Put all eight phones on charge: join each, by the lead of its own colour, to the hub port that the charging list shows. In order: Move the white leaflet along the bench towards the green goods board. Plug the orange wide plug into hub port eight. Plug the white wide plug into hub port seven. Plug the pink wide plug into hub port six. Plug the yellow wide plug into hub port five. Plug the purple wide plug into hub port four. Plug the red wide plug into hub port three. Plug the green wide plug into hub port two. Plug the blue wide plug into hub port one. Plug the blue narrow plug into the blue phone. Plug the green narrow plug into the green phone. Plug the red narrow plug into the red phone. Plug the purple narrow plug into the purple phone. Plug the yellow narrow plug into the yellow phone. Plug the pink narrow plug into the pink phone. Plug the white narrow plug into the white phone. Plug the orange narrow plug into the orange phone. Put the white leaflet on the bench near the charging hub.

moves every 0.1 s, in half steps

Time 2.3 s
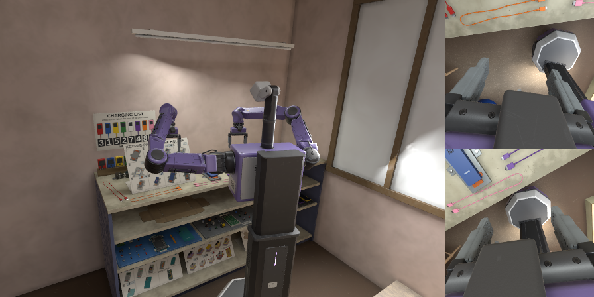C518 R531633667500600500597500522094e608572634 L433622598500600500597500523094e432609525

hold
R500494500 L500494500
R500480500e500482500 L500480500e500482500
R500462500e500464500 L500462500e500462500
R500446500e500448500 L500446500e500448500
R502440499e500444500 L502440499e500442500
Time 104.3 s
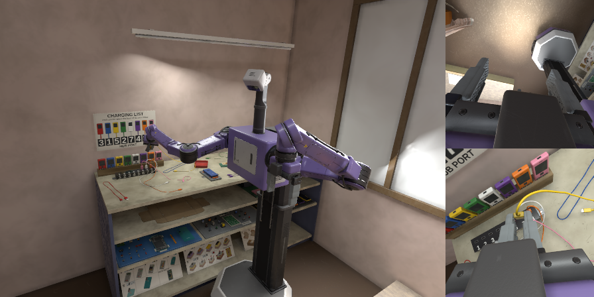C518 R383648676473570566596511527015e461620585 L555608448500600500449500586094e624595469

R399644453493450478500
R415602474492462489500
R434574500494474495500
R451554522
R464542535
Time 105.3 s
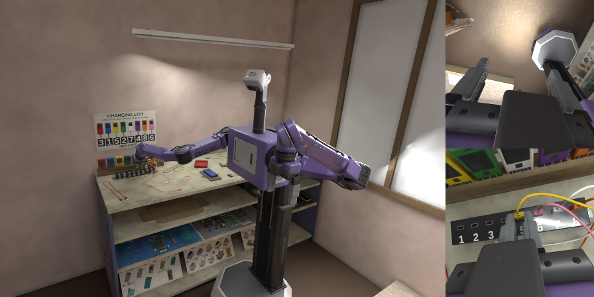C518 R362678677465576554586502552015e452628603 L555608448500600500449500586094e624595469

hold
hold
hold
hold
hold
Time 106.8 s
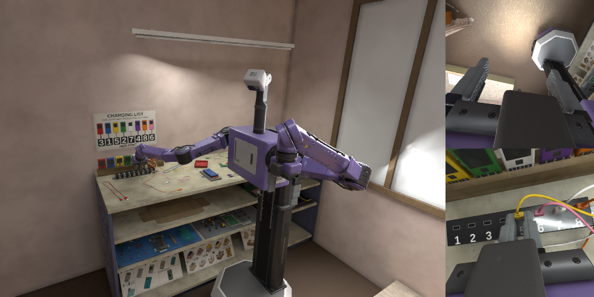C518 R361680677466576554585501552015e452629605 L555609447500600500449500586094e624595469

R498526501496500498500
hold
R498512501498500497500
R500498500500500500500
hold
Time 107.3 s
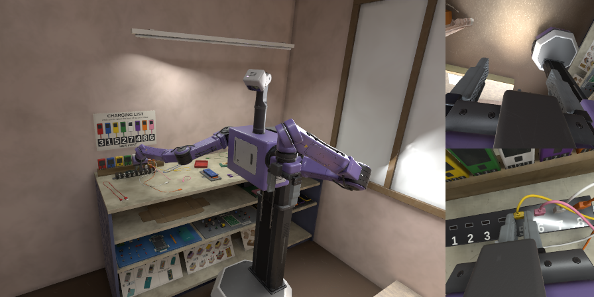C518 R361682677466577554585501552015e452629605 L555609447500600500449500586094e624595469

R500494500
hold
hold
hold
R500494500501500502510
R499494498501500502506
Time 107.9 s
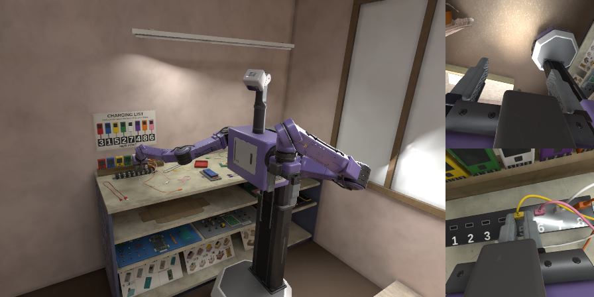C518 R361682677466577554585501552015e452629604 L554608448500600500449500586094e624595469

hold
hold
R505496496
R507484490
R514468479
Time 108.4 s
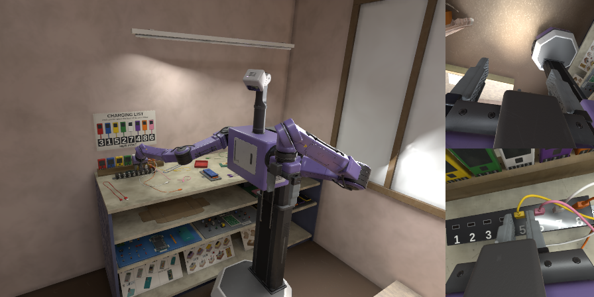C518 R362680676465576554585502552021e452629603 L554608448500600500449500586094e624595469

R520452467e516486458
R525450461494502502500
R526458455488508507500
R530476450477514513500
R531492441464520519500
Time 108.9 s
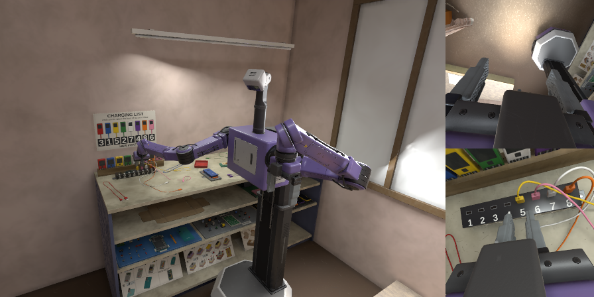C518 R367671667464578551587508549021e456624593 L555609447500600500449500586094e624595469

R529502448463518518500e517462460
R517502467e503440475
Re493426490
Re485418504
Re486420508
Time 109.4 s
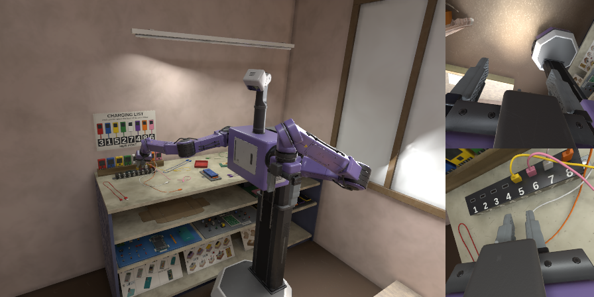C518 R370671661461583541589523540021e457611588 L555609447500600500449500586094e624595469

Re488416517
R508500487492504503521e496422511
R518502461477514513500e509432496
R531504439463522521500e522432483
R539504425455524524500e528420487
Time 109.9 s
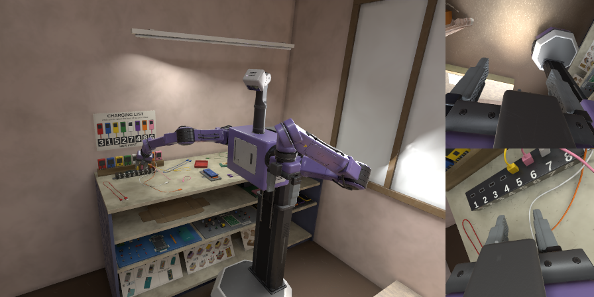C518 R372672657459584536590529534042e457595588 L554608448500600500449500586094e624595469

R544504432454526522500e525422493
R544504449456530521500e522436499
R546504475456536521500
R548506501454544519500
R552506513449550519500
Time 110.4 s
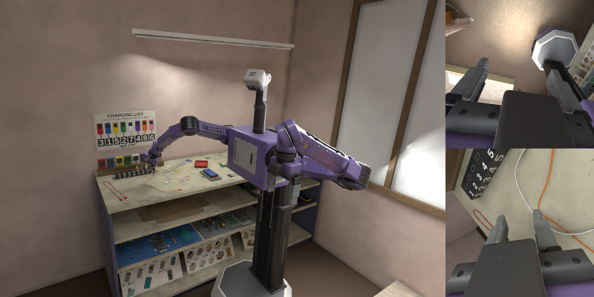C518 R383672646449585517585552495042e462581588 L555609447500600500449500586094e624595469

R554510509445552517500
R555514483438552517500
R549514448429550516500
R539512405421548515500
R528504361412542514500
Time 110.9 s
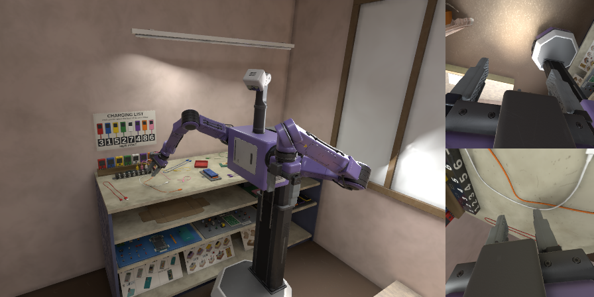C518 R393675642443582500568548445042e463574591 L555608448500600500449500586094e624595469

R522496337411534512500e522462503
R520488337417528510500e522466503
R517484364432520506500e517472502
R515488404451514505500e513482500
R509492443470508503500
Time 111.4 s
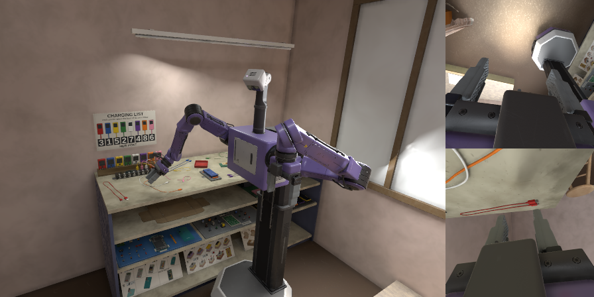C518 R398673609432566468547506412042e468568591 L555609447500600500449500586094e624595469

R505498474
R500498490494500499500
hold
hold
hold
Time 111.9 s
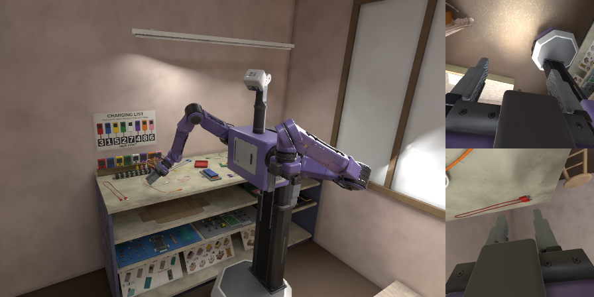C518 R398673605432564465546500411042e468567591 L555609448500600500449500586094e624595469

B499500500
B494500500
B487500500
B478500500
B471500500
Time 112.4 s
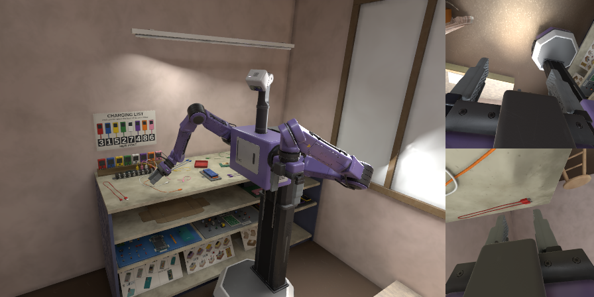C518 R403673608432564465546500411042e472567594 L559609450501600500449500586094e628595471

B463500500
R504498502 B456500500
B450500501
B444500501
B439500501
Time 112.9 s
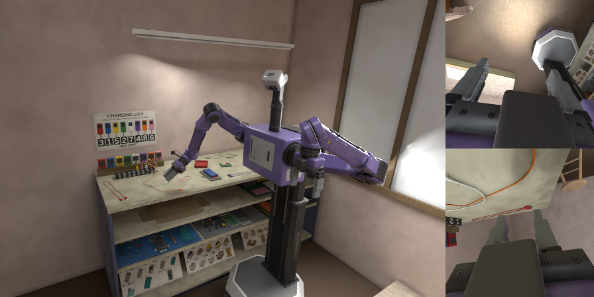C518 R422673619432564465546500411042e491567605 L578609461500600500449500586094e648595483

B434500500
B431500500
B427500500
B425500500
B423500500
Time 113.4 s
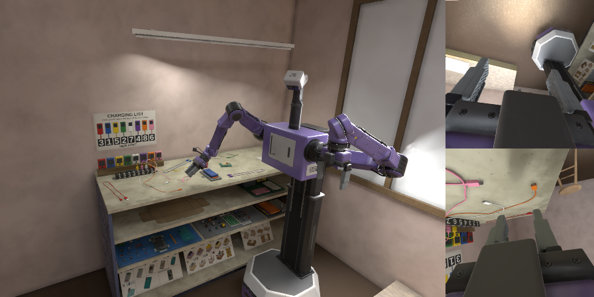C518 R456673639432564465546500411042e522567623 L612609481500600500449500586094e678595501

B422500500
B422500500
B424500501
B426500501
B428500501
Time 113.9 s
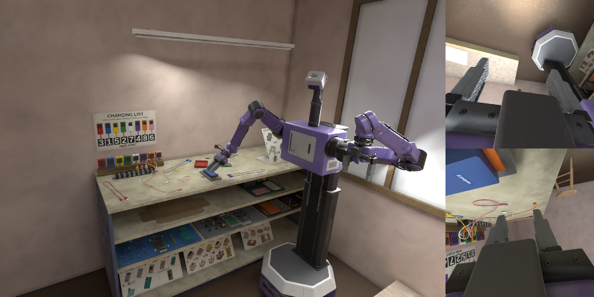C518 R489673659432564465546500411042e555567643 L646608501500600500449500586094e712595521

B431500500
B435500500
B441500500
B446500500
B452500500
